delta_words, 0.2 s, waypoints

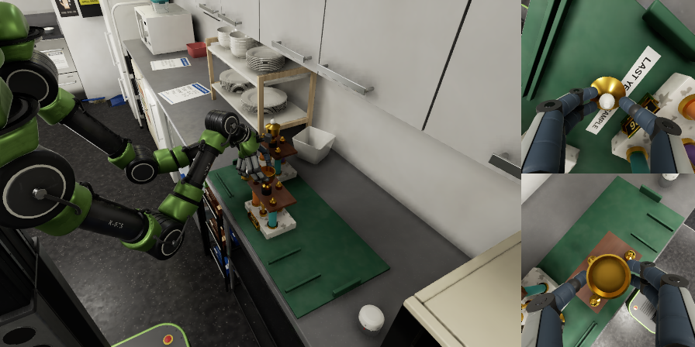R 15 628 803, 46 87 -17, -33 -2 -94, 51, tips 0 -34 145, 12 33 147, -12 34 147. L -57 811 1042, 0 100 0, 57 0 82, 30, tips 0 24 145, 12 -23 146, -12 -22 146. Base. Camera 1856, 0 62 78, 100 1 0

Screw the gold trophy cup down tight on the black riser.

R up 1 away 2 cw 15 tipright 1 close 15t500509499i500494499m500494499 L right 0 open 1t500500500i500500500m500500500 B500500500
